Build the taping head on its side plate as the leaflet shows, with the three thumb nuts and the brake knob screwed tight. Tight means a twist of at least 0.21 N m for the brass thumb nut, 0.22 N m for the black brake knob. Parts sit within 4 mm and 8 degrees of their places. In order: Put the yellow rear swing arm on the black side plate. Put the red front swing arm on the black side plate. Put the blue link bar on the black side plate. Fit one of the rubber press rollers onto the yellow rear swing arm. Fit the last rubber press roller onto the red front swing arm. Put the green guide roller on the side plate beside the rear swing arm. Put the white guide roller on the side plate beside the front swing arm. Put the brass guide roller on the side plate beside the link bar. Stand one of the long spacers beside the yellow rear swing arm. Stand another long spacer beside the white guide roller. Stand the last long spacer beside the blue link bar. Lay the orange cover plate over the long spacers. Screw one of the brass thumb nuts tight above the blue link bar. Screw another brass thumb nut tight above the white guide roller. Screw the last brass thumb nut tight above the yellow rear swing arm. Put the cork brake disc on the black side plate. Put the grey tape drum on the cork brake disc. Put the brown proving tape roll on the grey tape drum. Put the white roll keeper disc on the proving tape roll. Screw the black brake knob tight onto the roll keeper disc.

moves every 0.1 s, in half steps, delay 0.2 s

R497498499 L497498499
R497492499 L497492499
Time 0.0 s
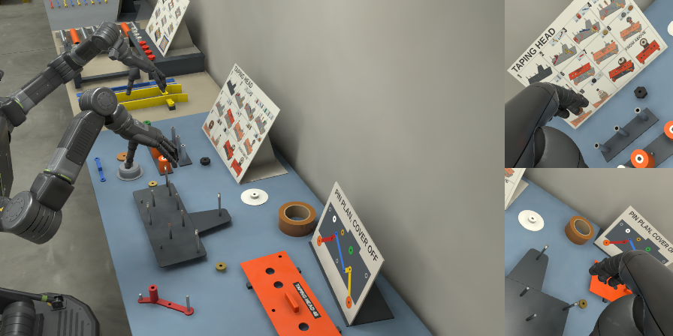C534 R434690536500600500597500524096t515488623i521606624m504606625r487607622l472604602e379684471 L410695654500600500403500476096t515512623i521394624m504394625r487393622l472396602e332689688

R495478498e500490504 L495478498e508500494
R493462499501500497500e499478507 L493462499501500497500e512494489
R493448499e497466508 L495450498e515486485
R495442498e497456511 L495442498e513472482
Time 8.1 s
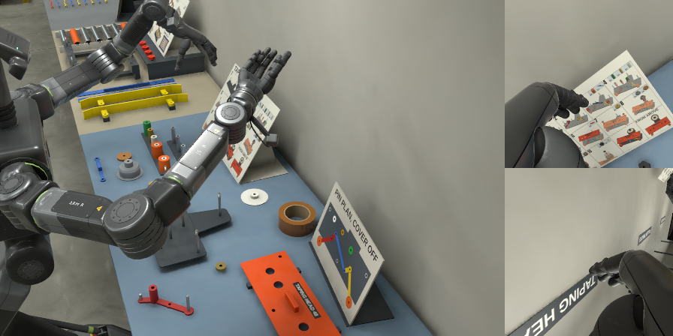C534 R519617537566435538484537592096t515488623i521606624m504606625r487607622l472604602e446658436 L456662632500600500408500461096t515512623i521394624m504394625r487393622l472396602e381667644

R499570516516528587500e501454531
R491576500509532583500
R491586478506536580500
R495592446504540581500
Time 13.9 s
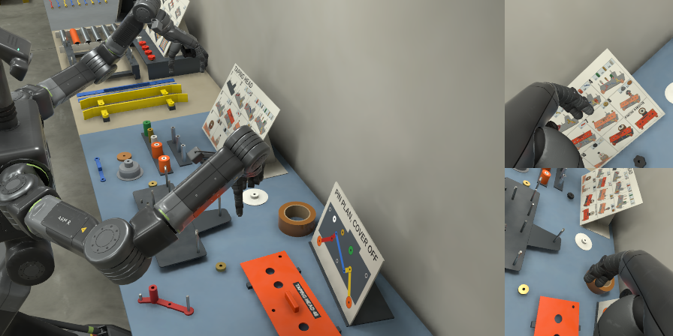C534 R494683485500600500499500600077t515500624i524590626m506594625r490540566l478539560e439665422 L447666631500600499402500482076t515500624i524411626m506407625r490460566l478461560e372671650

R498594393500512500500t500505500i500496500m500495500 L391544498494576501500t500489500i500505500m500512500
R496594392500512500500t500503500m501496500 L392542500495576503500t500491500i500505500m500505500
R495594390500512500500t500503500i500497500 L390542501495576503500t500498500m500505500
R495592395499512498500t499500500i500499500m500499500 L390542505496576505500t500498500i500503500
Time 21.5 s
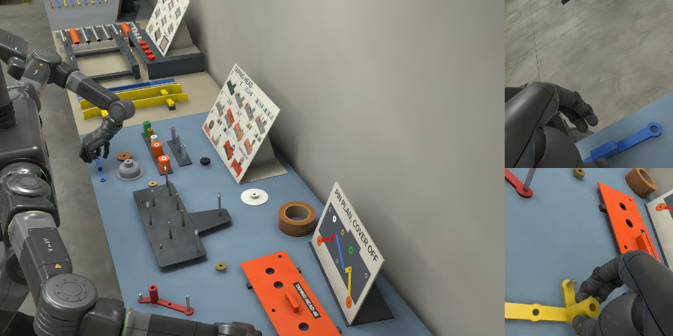C534 R492756433500600500522500597011t516533624i525559625m505559625r490536560l478540552e419681405 L363752637493599516592500538038t515479624i524427625m507426625r490459566l479461559e326675659

R501480502
R501458502
R501434502
R499416503500498500500
R497396506501494502500
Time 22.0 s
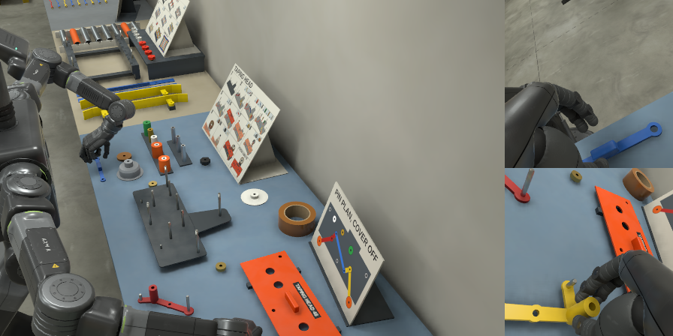C534 R492751433500600500522500597011t516533624i525559626m505559625r490536560l478540552e418680404 L363752637493599516592500538038t515479624i524427625m507426625r490459566l479461559e326675659

R493382517501490502500
R478392548500484500500
R459414582500480500500
R446450614499476503500
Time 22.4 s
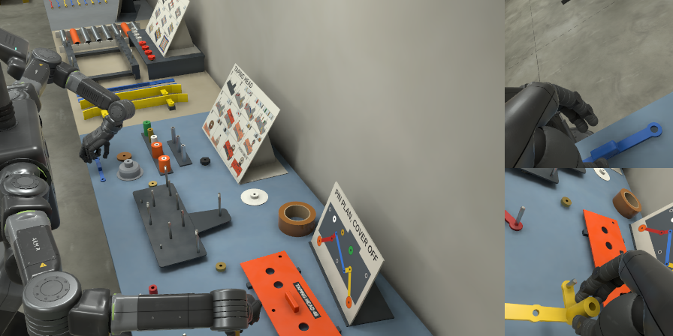C534 R492734435500600500519500598011t516533624i525559626m505559625r490536560l478540552e415677402 L363752637493599516592500538038t515479624i524427625m507426625r490459566l479461559e326675659

R441478625499476503500
R438496632501476502500
R438498632502476499500
R438500632501476502500
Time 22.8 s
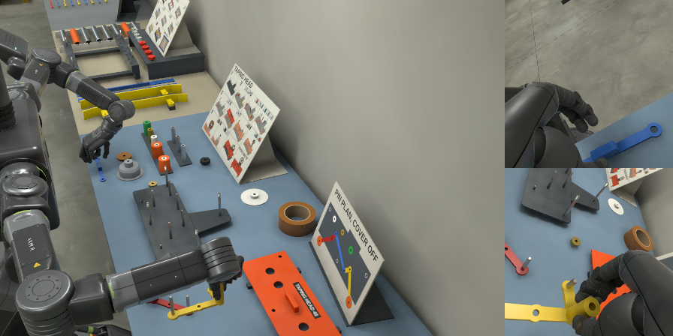C534 R481722457500600499502501600011t516533624i525559626m505559625r490536560l478540552e414676402 L363752637493599516592500538038t515479624i524427625m507426625r490459566l479461559e326675659

R438500632501476502500e544506524
R438498632501476502500e554504535
R439498629502476499500e557504540
R437498630503478501500
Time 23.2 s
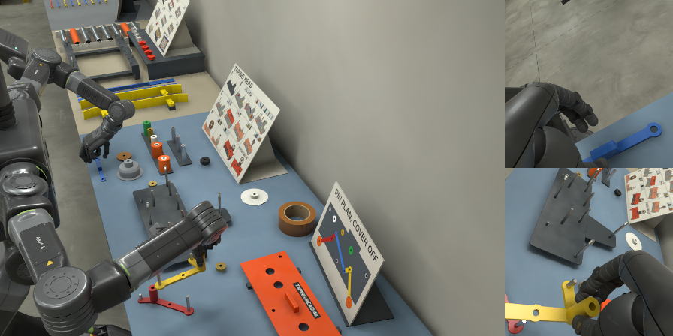C534 R468723483500600499485501599011t516533624i525559626m505559625r490536560l478540552e420677405 L363752637493599516592500538038t515479624i524427625m507426625r490459566l479461559e326675659

R437498630501478502500
R438498627501478502500
R441498621500478500500
R445498612502478499500e567502589
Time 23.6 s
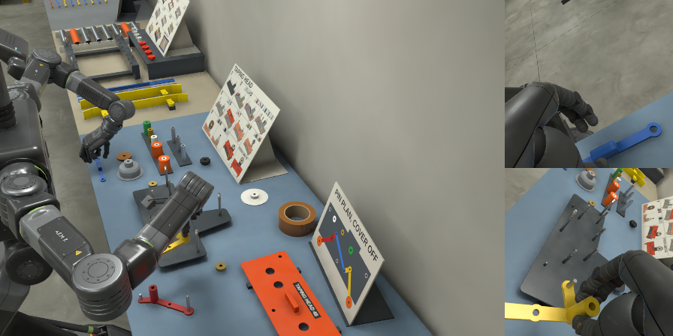C534 R457722506500600500471500596011t516533624i525559626m505559625r490536560l478540552e433678416 L363752637493599516592500538038t515479624i524427625m507426625r490459566l479461559e326675659

R452500599502482499500e556500586
R458506585502484499500e545502578
R465514568501488502500
R477526543
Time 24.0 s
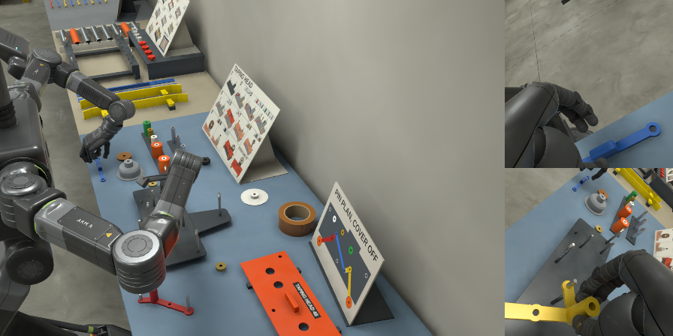C534 R445723531500600500457500590011t516533624i525559626m505559625r490536560l478540552e447680433 L363752637493599516592500538038t515479624i524427625m507426625r490459566l479461559e326675659

R489534522
R496532505
R499522498
R501512497
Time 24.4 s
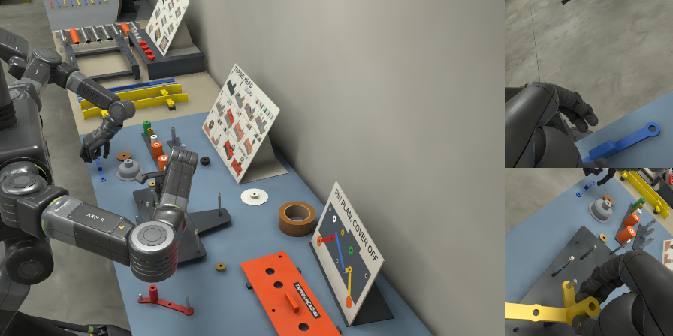C534 R441728539499600500453500588011t516533624i525559626m505559625r490536560l478540552e451682442 L363752638493599516592500538038t515479624i524427625m507426625r490459566l479461559e326675659

hold
hold
hold
hold
hold
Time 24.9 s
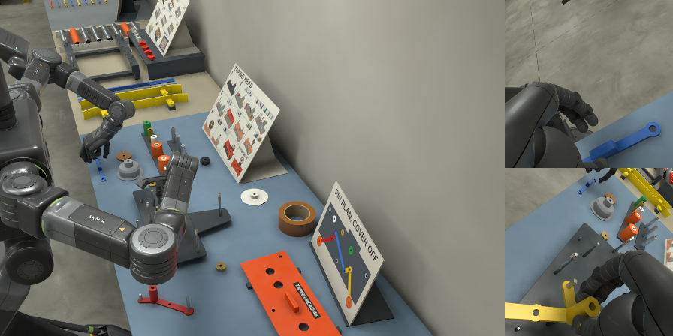C534 R441731539499600500453500588011t516533624i525559626m505559625r490536560l478540552e451684442 L363752637493599516592500538038t515479624i524427625m507426625r490459566l479461559e326675659

R500498496
R499498494
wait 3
R500500500501488502500
R502502499503478505500
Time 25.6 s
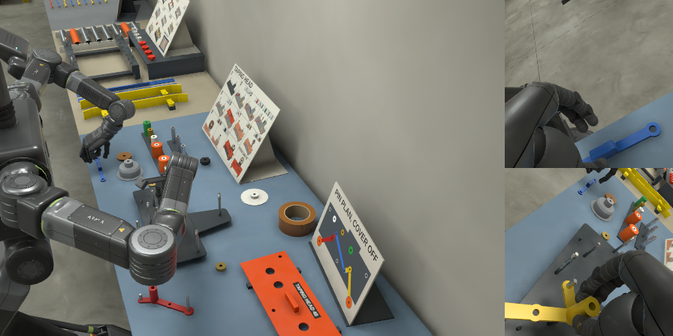C534 R441731539499600500453500588011t516533624i525559626m505559625r490536560l478540552e451684442 L363752637493599516592500538038t515479624i524427625m507426625r490459566l479461559e326675659

R502502499502472508500
R501504497501474506500
R499502498502482504500
R499500498
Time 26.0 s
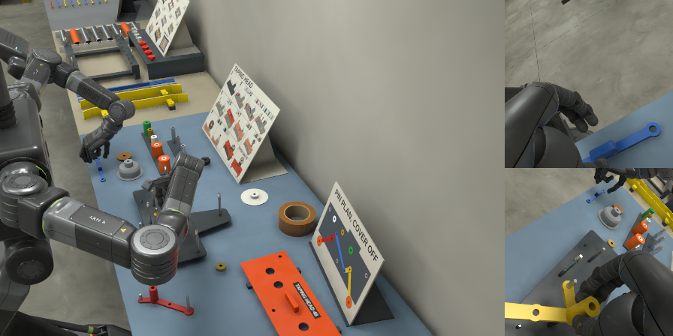C534 R441731539497600501445498583011t516533624i525559626m505559625r490536560l478540552e452686444 L363752637493599516592500538038t515479624i524427625m507426625r490459566l479461559e326675659

hold
hold
R499500498
R499504498
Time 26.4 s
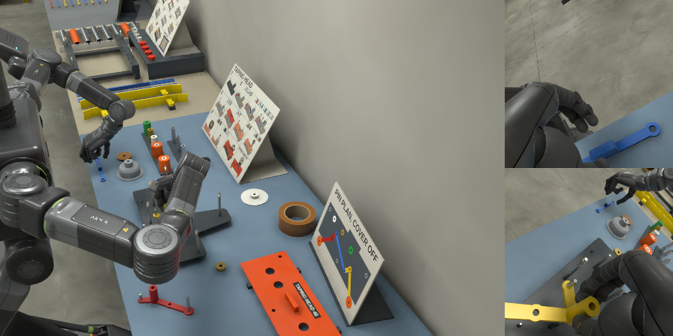C534 R441732539495600501437496577011t516533624i525559626m505559625r490536560l478540552e452687445 L363752637493599516592500538038t515479624i524427625m507426625r490459566l479461559e326675659

R501510497
R501510497
R501508497
R499506498
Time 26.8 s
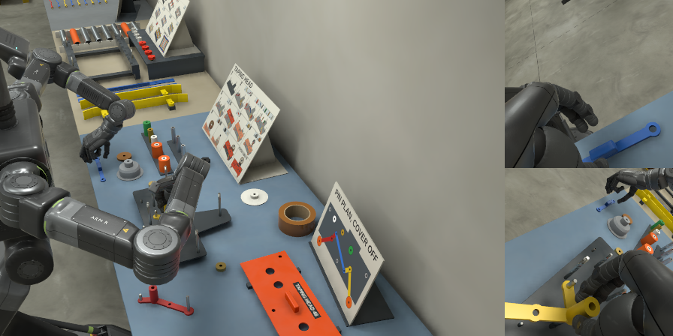C534 R441733539495600501437496577011t516533624i525559626m505559625r490536560l478540552e452687445 L363752637493599516592500538038t515479624i524427625m507426625r490459566l479461559e326675659

R499506498
R499506498
R499504498e501494502
R499506498
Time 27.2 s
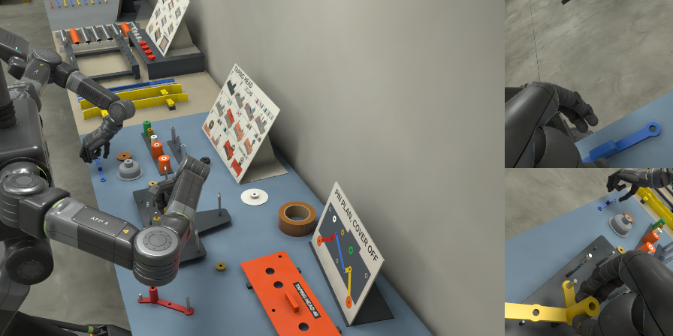C534 R441735539495600501437496577011t516533624i525559626m505559625r490536560l478540552e452688445 L363752637493599516592500538038t515479624i524427625m507426625r490459566l479461559e326675659

R499508498
R501512497
R501510497
R499510498
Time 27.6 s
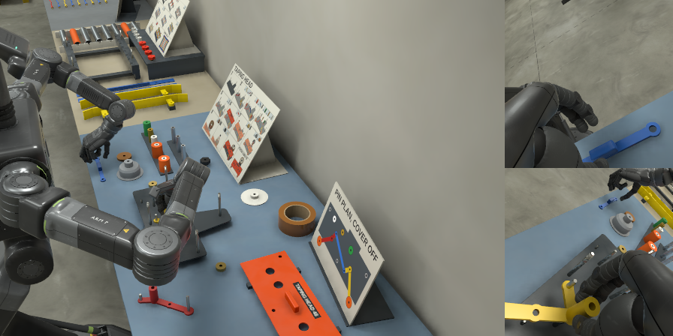C534 R441737539495600501437496577011t516533624i525559626m505559625r490536560l478540552e452688445 L363752637493599516592500538038t515479624i524427625m507426625r490459566l479461559e326675659

R499510498
R499512498
R500510500
R500510500
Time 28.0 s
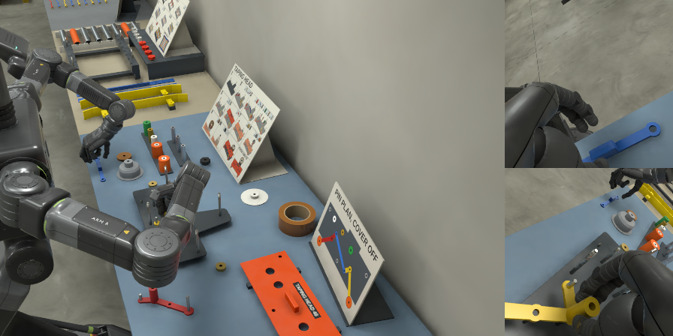C534 R441739539495600501437496577011t516533624i525559626m505559625r490536560l478540552e452689445 L363752637493599516592500538038t515479624i524427625m507426625r490459566l479461559e326675659

R501510497
R500512496
R499512498
R499510498
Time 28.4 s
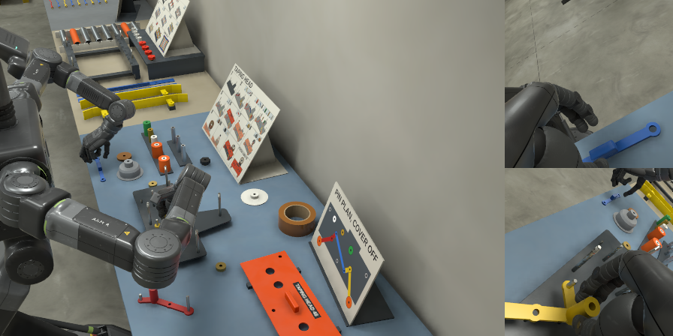C534 R441742539495600501437496577011t516533624i525559626m505559625r490536560l478540552e451690446 L363752637493599516592500538038t515479624i524427625m507426625r490459566l479461559e326675659

R499510498
R499510498
R499510498
R499510498
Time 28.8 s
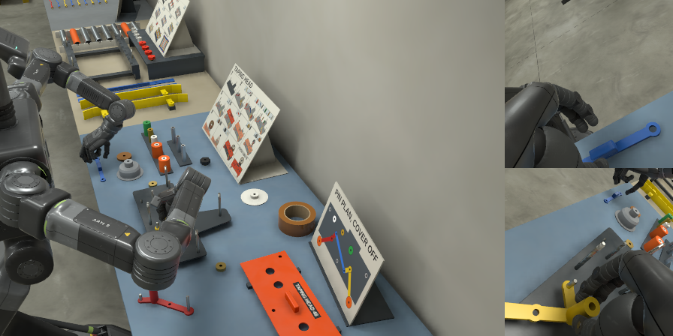C534 R441744539495600501437496577011t516533624i525559626m505559625r490536560l478540552e451692446 L363752637493599516592500538038t515479624i524427625m507426625r490459566l479461559e326675659

R501512497
R501512497
R499510498
R499510498
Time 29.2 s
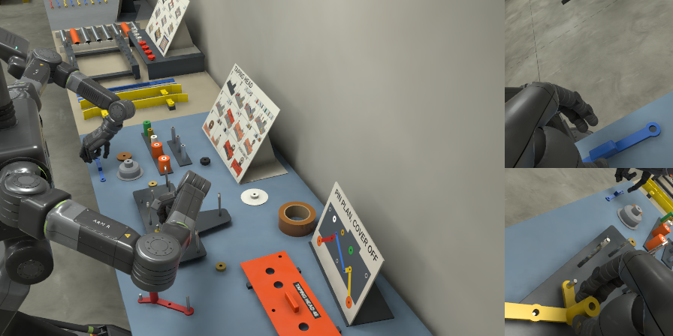C534 R441747539495600501437496577011t516533624i525559626m505559625r490536560l478540552e451693446 L363752637493599516592500538038t515479624i524427625m507426625r490459566l479461559e326675659

R499510498
R499510498
R499510498
hold
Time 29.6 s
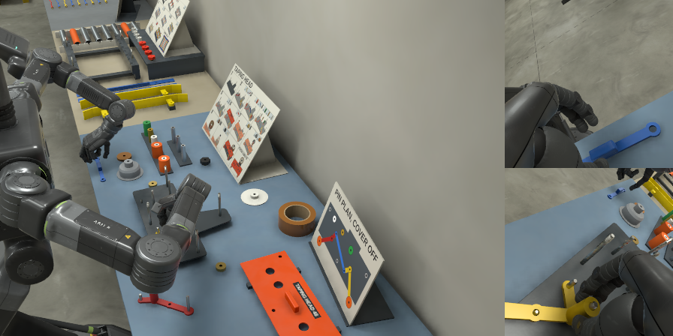C534 R441749539495600501437496577011t516533624i525559626m505559625r490536560l478540552e451694446 L363752637493599516592500538038t515479624i524427625m507426625r490459566l479461559e326675659

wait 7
R502498499t501518494i498491497m500491496
R502496499t500504499i499498499m500498499
Rt500499500i500501500m500501500
R499492498t500499500i500501500m500502500
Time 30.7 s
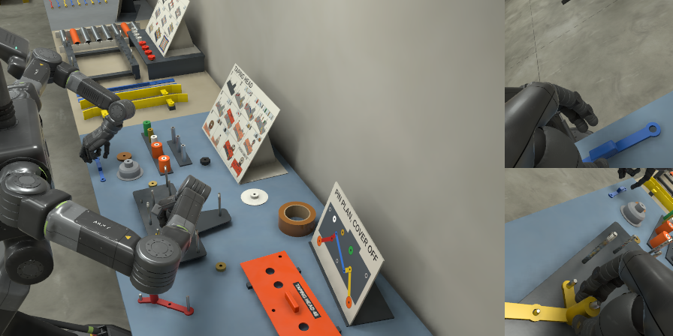C534 R441750539495600501437496577011t516533624i525559626m505559625r490536560l478540552e450695446 L363752637493599516592500538038t515479624i524427625m507426625r490459566l479461559e326675659

R499474498t500498500i500501500m500502500
R499450498t500498500i500502500m500502500
R499426498500498500500t499494500i500508500m500506500r500501501l500500502
R500414491499492498500t499489500i499512500m501511500r500502503l500499504
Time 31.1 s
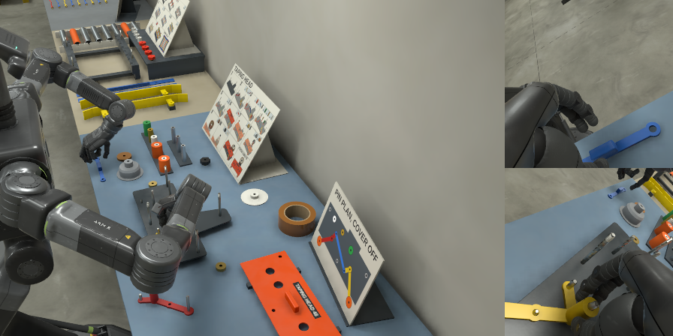C534 R441749539495600501437496577016t517530624i525562626m505562626r490536560l478540552e451694446 L363752637493599516592500538038t515479624i524427625m507426625r490459566l479461559e326675659

R498416461499470498500t499486500i499515500m501515500l500499503
R494430424499448498500t499490500r500502504
R491458392499432498500r500502503l500500502e487478462
R490484372499428498500t500499500i500501500e479484450
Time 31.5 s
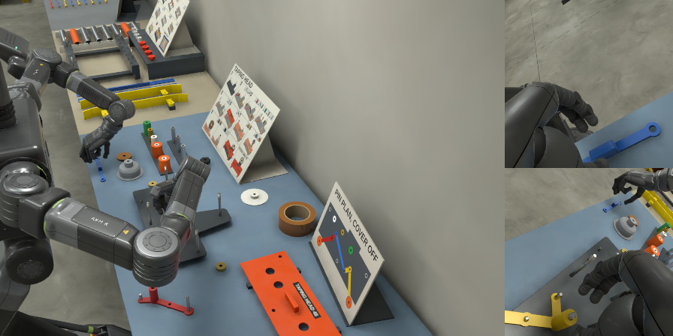C534 R441735538496600501434497575034t516522625i524571626m505570626r490538562l478540555e452688445 L363752637493599516592500538038t515479624i524427625m507426625r490459566l479461559e326675659

R490496363499428498500e472488442
R490500363500428500500l501500502e468490438
R490504372500432500500
R491512387500438500500m501500500
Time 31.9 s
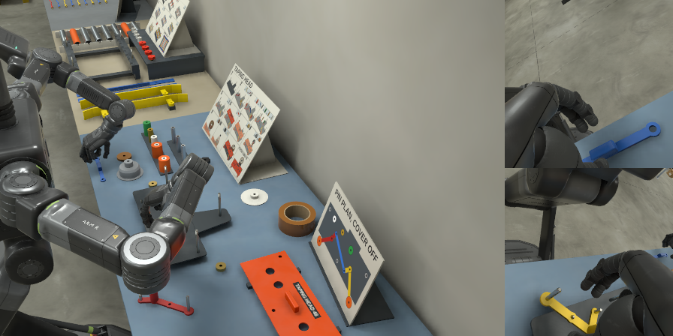C534 R440728513498600499406499533049t515515625i524579626m506579626r490540566l478539557e447684435 L363752637493599516592500538038t515479624i524427625m507426625r490459566l479461559e326675659

R493528409499446498500l500500501
R493542429499452498500
R496552453500462500500
R497552472500470500500
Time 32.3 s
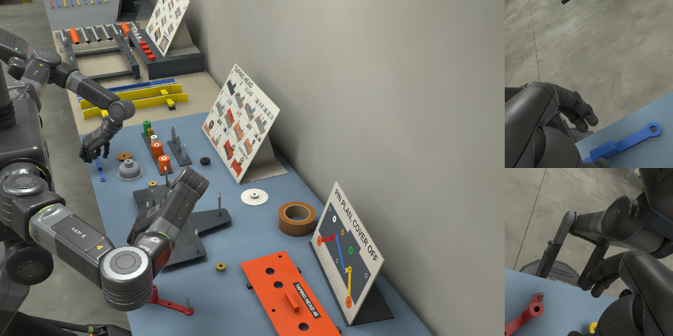C534 R438730491500600500400500491048t515515625i524579626m506579626r490540566l479539559e441684425 L363752637494599516592500538038t515479624i524427625m507426625r490459566l479461559e326675659

R500544487
R500532496
R499518498
R500506500
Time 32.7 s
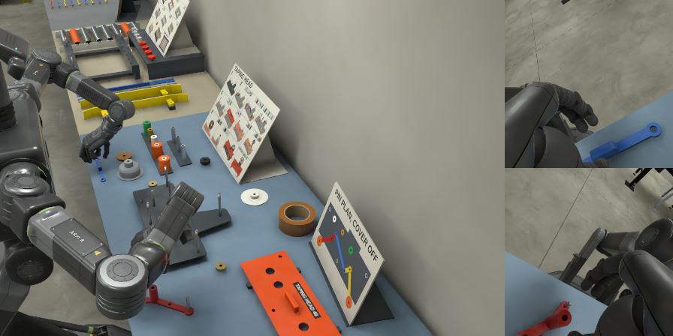C534 R437740484500600500404500470048t515515625i524579626m507579626r490540566l479539559e439687423 L363752637493599516592500538038t515479624i524427625m507426625r490459566l479461559e326675659

hold
hold
R500500500500498500500
R500504500t500503500i500496500m500497500
R499524503t500505500i500494500m500494500
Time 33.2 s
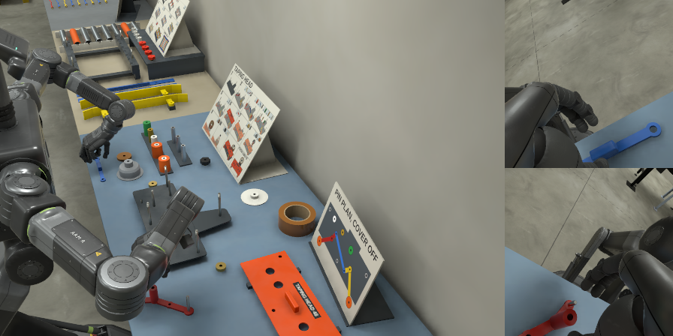C534 R437742484500600500404500470048t515515625i524579626m507579626r490540566l479539559e439687423 L363752637493599516592500538038t515479624i524427625m507426625r490459566l479461559e326675659

R499544503t500505500i500493500e502512508
R501556502t500505500i500493500m500494500e502514508
R500552500t500504500i500493500m500494500e501514506
R500540500t500504500i500492500m500494500
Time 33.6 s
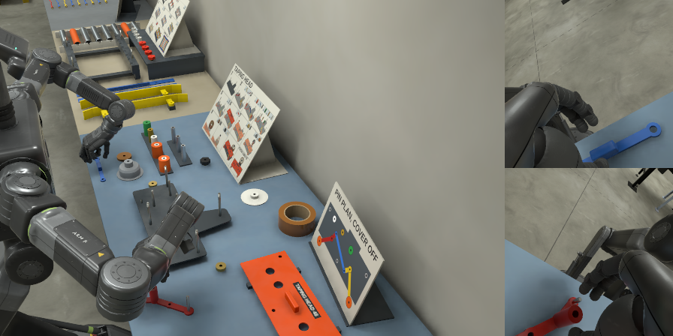C534 R437748485500600500405500470038t515520625i524572626m507573626r490540566l479539559e439689424 L363752637494599516592500538038t515479624i524427625m507426625r490459566l479461559e326675659

R499526498500500500500t500505500i500492500m500494500
R500512500t500505500i500492500m500494500
R500504500t500505500i500492500m500494500
Rt500505500i500492499m500494500
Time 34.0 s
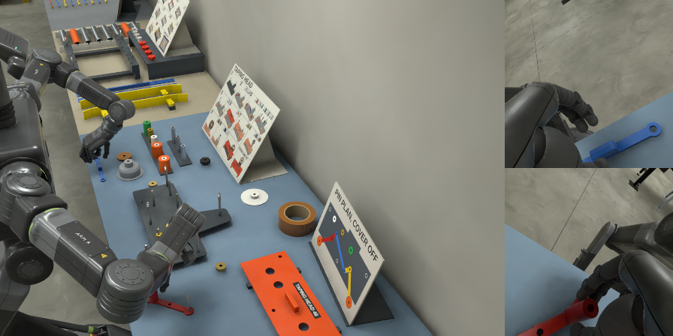C534 R437756485500600500405500470026t515524625i524563626m507566626r490540566l479539559e439692425 L363752637493599516592500538038t515479624i524427625m507426625r490459566l479461559e326675659

Rt500505500i499492499m500494500
Rt500501500i499497499m500494500
Rt500508498i498495498m499497498
Rt501520494i498491496m499493496r500501498l500500498
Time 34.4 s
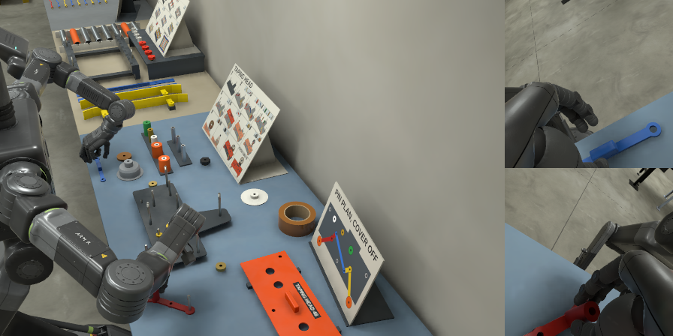C534 R437756485500600500405500470015t515528625i525556626m507560626r490540566l479539559e439692425 L363752637494599516592500538038t515479624i524427625m507426625r490459566l479461559e326675659

Rt503529490i497487495m499490494r500500497
Rt502523493i498489496m500491496r500500497l501500497
Rt502521493m500490495r500500497
Rr500500497l501501498
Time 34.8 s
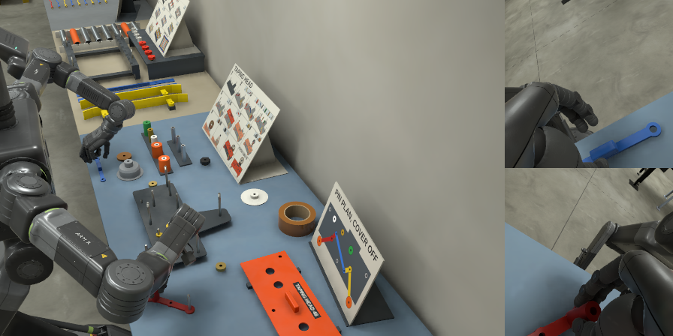C534 R437756485500600500405500470012t515530625i524554626m506559626r490540564l478539558e439692425 L363752637493599516592500538038t515479624i524427625m507426625r490459566l479461559e326675659

Rt502521492m499489494r500500497l500501498
hold
Rt503522492m499488494r500501497l500500498
Rm499487494l500501498
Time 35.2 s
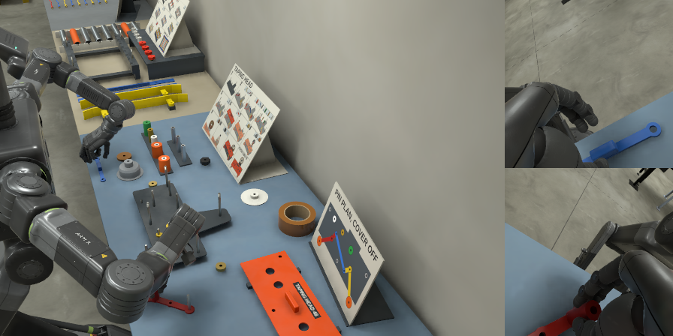C534 R437756485500600500405500470010t515531624i525553625m506560625r490540560l479540555e439692425 L363752637493599516592500538038t515479624i524427625m507426625r490459566l479461559e326675659

Rr500501498l500501498
Rr500501498l500501498
hold
hold
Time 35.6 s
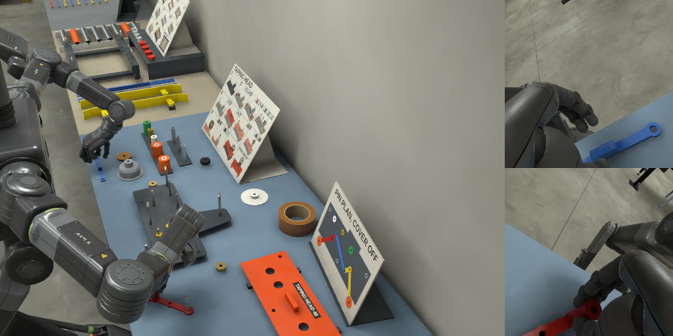C534 R437756485500600500405500470010t515532624i525553625m505560625r490541558l478541553e439692425 L363752637493599516592500538038t515479624i524427625m507426625r490459566l479461559e326675659

R500500500r499501499
hold
hold
hold
Rt502521493i497491496r500498502
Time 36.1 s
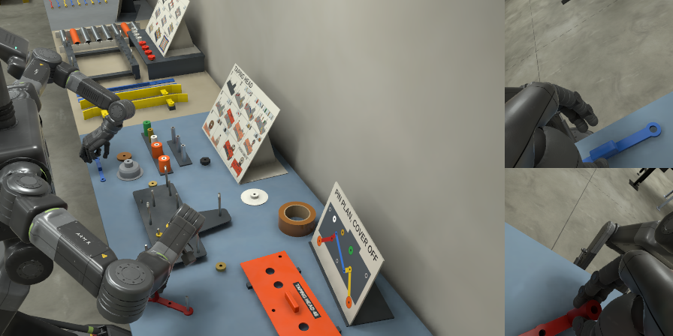C534 R437756485500600500405500470010t515532624i525553625m505560625r490542556l478542551e439692425 L363752637493599516592500538038t515479624i524427625m507426625r490459566l479461559e326675659

hold
Rr500498502
Rr500497502
hold
Rr500497502
hold
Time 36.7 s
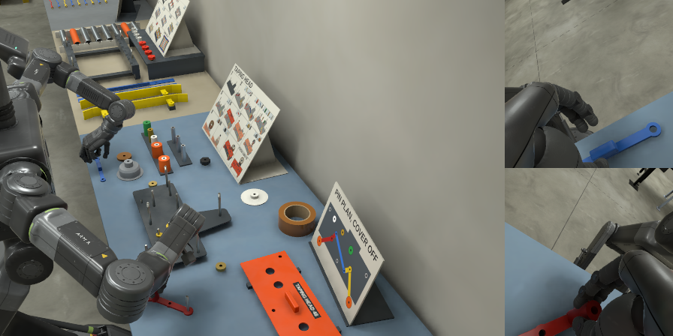C534 R437756485500600500405500470010t515532624i524552625m505560625r490538559l478542551e439692425 L363752637493599516592500538038t515479624i524427625m507426625r490459566l479461559e326675659

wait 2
R500480500
R500458500
R500432500
R500418500500504500500
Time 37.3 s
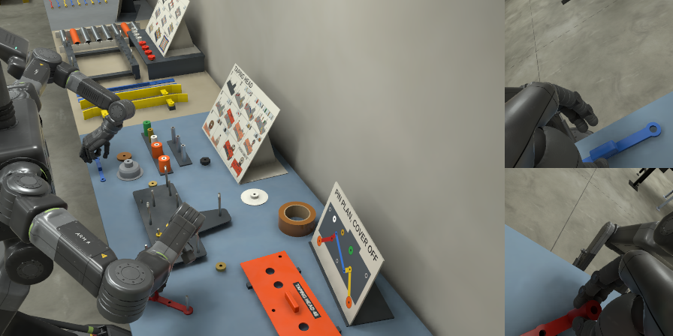C534 R437755485500600500405500470010t515532624i524553625m505560625r490536560l478542551e439692425 L363752637493599516592500538038t515479624i524427625m507426625r490459566l479461559e326675659

R501406502500518500500
R498402505500536500500
R497408520498556501500e489462479
R493422538498572501500
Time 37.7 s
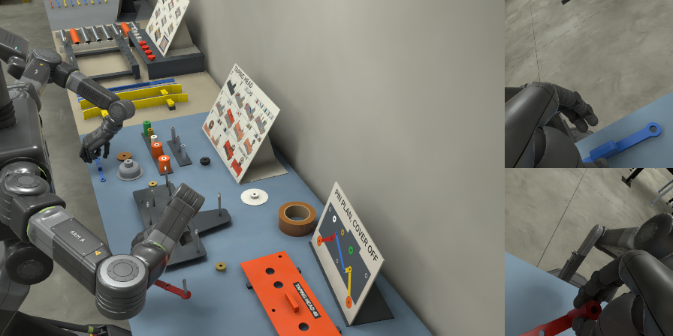C534 R437738485500600500403500477010t515532624i524553625m505560625r490536560l478542551e439687423 L363752637493599516592500538038t515479624i524427625m507426625r490459566l479461559e326675659

R490444559500578500500
R489464574501580502500
R488482585501580502500
R487494588500580500500
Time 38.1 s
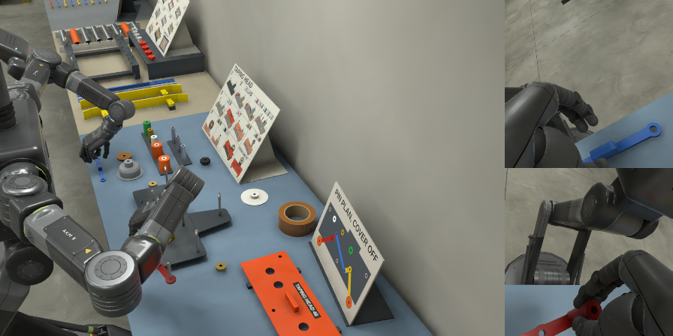C534 R436724494500600499403501525010t515532624i524553625m505560625r490536560l478542551e437681420 L363752637493599516592500538038t515479624i524427625m507426625r490459566l479461559e326675659

R485498589502580499500
R487498588502580499500e508494507
R485500589502580499500
R485500589501580497500
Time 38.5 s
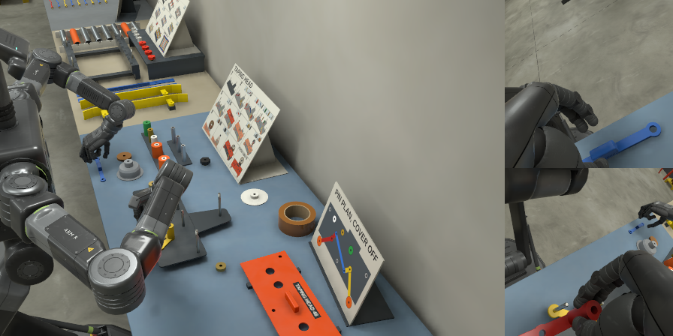C534 R433722511499600499430500572010t515532624i524553625m505560625r490536560l478542551e438681421 L363752637493599516592500538038t515479624i524427625m507426625r490459566l479461559e326675659

R486502586501578497500
R488500585502576499500
R486500586504576498500
R486500586502576499500
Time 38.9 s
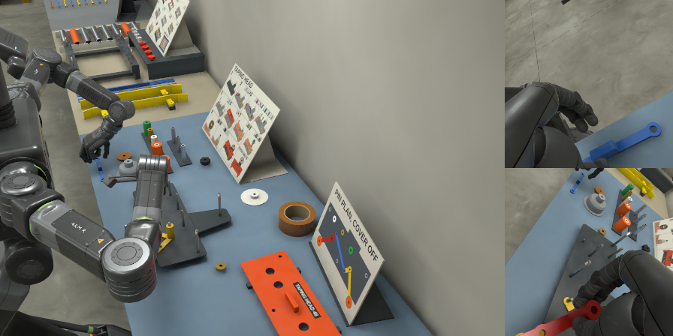C534 R430723528499600498477502597010t515532624i524553625m505560625r490536560l478542551e443679427 L363752637493599516592500538038t515479624i524427625m507426625r490459566l479461559e326675659

R486498586501578497500
R487498588501580497500
R486498591503580496500
R486498591503582496500
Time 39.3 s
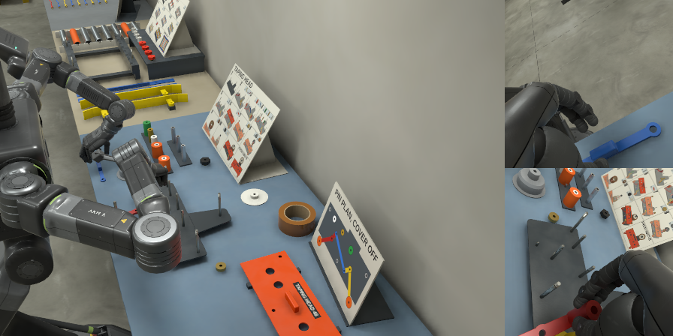C534 R428723545499600499529502596010t515532624i524553625m505560625r490536560l478542551e453680446 L363752637493599516592500538038t515479624i524427625m507426625r490459566l479461559e326675659

R485498589501582497500
R484498587501580497500e482492681
R485504584499576498500e470464662
R486510577499570498500e458442644
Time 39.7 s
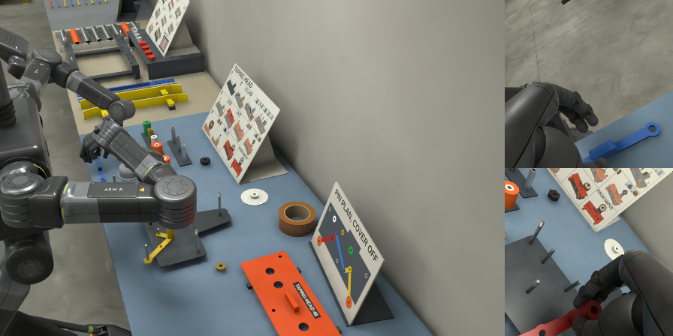C534 R425722563499600500575501566010t515532624i524553625m505560625r490536560l478542551e458681481 L363752638493599516592500538038t515479624i524427625m507426625r490459566l479461559e326675659

R491522557501548497500e463446598
R495532530501522497500e476466553
R500534509e489484522
R500526500
